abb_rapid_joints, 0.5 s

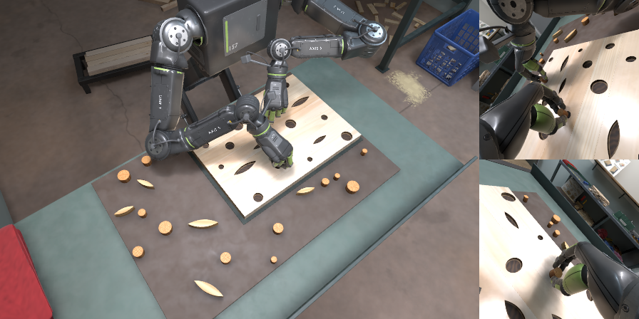R joints 35 35 -39 126 34 -90 35, 441 -117 66, 3 2 -100, 94 34 3, 16, tips 15 31 124, 24 62 125, 6 63 125, -10 43 56, -22 42 51. L joints 78 20 -95 139 37 -85 80, 290 -37 72, 2 -2 -100, -77 64 -3, 9, tips 15 -35 124, 24 -60 126, 6 -58 125, -10 -42 59, -21 -40 53. Torso joints 385. Base. Camera 785 -522 937, -41 30 -86, 59 81 0
T_ROB_R: MoveAbsJ [35.4,34.6,-39.0,126.4,33.8,-90.5,35.4], vmax, fine, tool0;
T_ROB_R: g_MoveTo 16.0;
T_ROB_R: Set_thumb [15.2,31.4,124.1];
T_ROB_R: Set_index [23.7,61.6,125.5];
T_ROB_R: Set_middle [5.6,63.1,124.9];
T_ROB_R: Set_ring [-10.4,43.1,56.0];
T_ROB_R: Set_little [-22.1,41.8,50.8];
T_ROB_L: MoveAbsJ [77.9,20.4,-95.4,139.0,37.1,-84.9,80.0], vmax, fine, tool0;
T_ROB_L: g_MoveTo 9.0;
T_ROB_L: Set_thumb [15.4,-35.0,123.8];
T_ROB_L: Set_index [23.7,-59.6,125.6];
T_ROB_L: Set_middle [5.8,-58.3,125.0];
T_ROB_L: Set_ring [-9.7,-41.7,59.0];
T_ROB_L: Set_little [-21.3,-40.5,53.3];
Set_torso [385.4];
Set_base [0.0,0.0,0.0];

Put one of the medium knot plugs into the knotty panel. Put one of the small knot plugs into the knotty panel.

T_ROB_R: MoveAbsJ [33.6,35.2,-38.9,125.5,33.0,-87.5,34.8], vmax, fine, tool0;
T_ROB_R: g_MoveTo 1.6;
T_ROB_R: Set_thumb [15.3,32.9,124.3];
T_ROB_R: Set_index [23.5,60.6,125.4];
T_ROB_R: Set_middle [5.9,62.0,124.9];
T_ROB_R: Set_ring [-10.4,42.1,58.3];
T_ROB_R: Set_little [-21.0,40.8,53.0];
T_ROB_L: g_MoveTo 0.0;
T_ROB_L: Set_thumb [15.4,-42.0,121.7];
T_ROB_L: Set_index [22.8,-55.5,123.6];
T_ROB_L: Set_middle [5.8,-55.2,123.8];
T_ROB_L: Set_ring [-10.7,-43.2,56.0];
T_ROB_L: Set_little [-21.4,-41.5,51.3];
